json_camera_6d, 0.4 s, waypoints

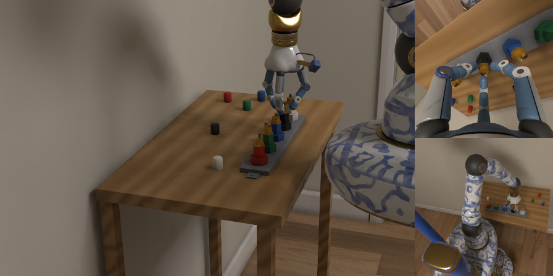R 178 -77 1618, 2 92 39, -98 10 -18, 28, tips 0 -22 146, 19 11 146, -19 11 146. Base. Camera 625, -3 -92 -38
{"arm": {"position": [0.178, -0.077, 1.618], "rotation": [0.210, 0.377, -0.902, -0.977, 0.104, -0.184], "gripper": 0.028, "thumb": [0.000, -0.022, 0.146], "index": [0.019, 0.011, 0.146], "middle": [-0.019, 0.011, 0.146]}, "base": [0.000, 0.000, 0.000]}

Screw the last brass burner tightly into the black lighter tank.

{"arm": {"position": [0.177, -0.079, 1.616], "rotation": [0.198, 0.378, -0.905, -0.980, 0.099, -0.173], "gripper": 0.009, "thumb": [0.000, -0.011, 0.146], "index": [0.009, 0.005, 0.146], "middle": [-0.009, 0.006, 0.146]}, "base": [0.000, 0.000, 0.000]}
